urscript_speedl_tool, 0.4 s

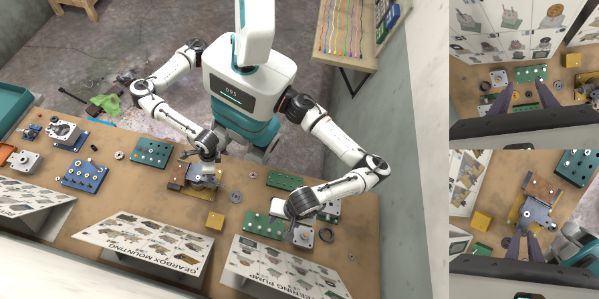R -43 940 395, 0 100 1, -6 -1 100, 18. L 215 878 183, 0 100 0, -96 0 27, 60. Base. Camera 1090, 2 88 47, 100 -2 0

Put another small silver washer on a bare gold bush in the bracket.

speedl(in_tool([-0.027, -0.018, 0.031, 0.01, 0.00, -0.03]), a=5) # right
rq_move(223) # right
speedl(in_tool([0.000, 0.000, 0.000, 0.00, 0.00, 0.00]), a=5) # left
rq_move(136) # left
set_base([0.000, 0.000, 0.000])
